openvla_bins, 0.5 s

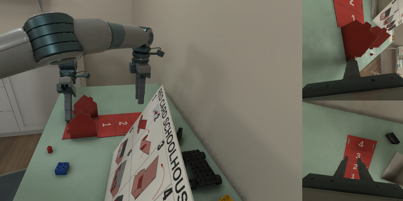R -51 -8 803, -6 89 46, 28 46 -84, 38. L -356 76 792, 14 95 -29, 20 -31 -93, 0. Camera 1317, 5 -89 -46

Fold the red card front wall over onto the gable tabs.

191 143 163 129 124 125 75 128 128 128 128 128 128 0
